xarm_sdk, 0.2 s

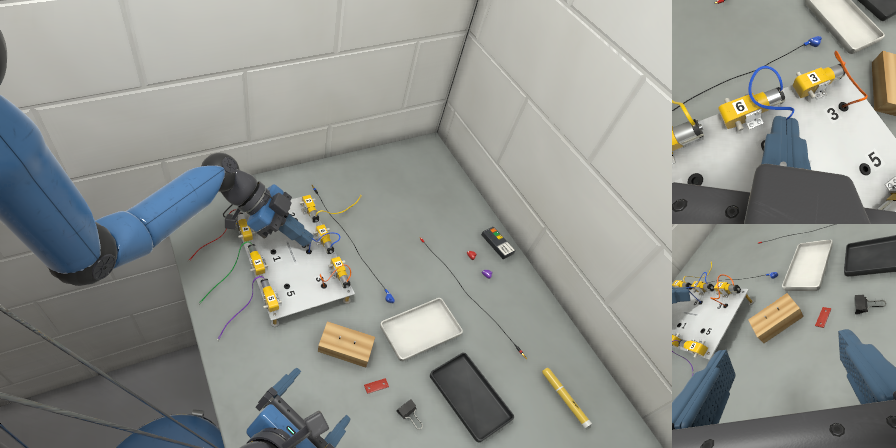R 375 -49 163, 67 50 -55, 47 -86 -20, 94. L 489 306 79, 62 -49 -61, -59 -80 4, 0. Base. Camera 238 -298 983, 29 54 -79, 92 -38 8
right.set_servo_cartesian([375.2, -49.4, 162.8, -159.7, -54.3, 11.9])
right.set_gripper_position(850)
left.set_servo_cartesian([489.4, 306.4, 78.9, 176.3, -52.0, -33.5])
left.set_gripper_position(0)
base.move(0.0, 0.0, 0.0)

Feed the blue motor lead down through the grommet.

right.set_servo_cartesian([375.3, -49.4, 162.8, -159.7, -54.3, 11.9])
left.set_servo_cartesian([488.5, 306.1, 78.6, 176.3, -52.0, -33.5])
base.move(-0.2, 0.0, 0.0)
